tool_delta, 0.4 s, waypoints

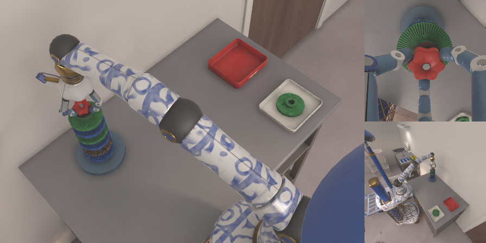R -320 947 673, -11 99 7, 62 1 78, 44, tips 0 -29 145, 26 16 146, -27 14 146. Base. Camera 1232, -3 84 54, 100 3 0

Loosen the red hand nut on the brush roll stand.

R500500499499500388485t500515494i479488490m523491491 B500500500
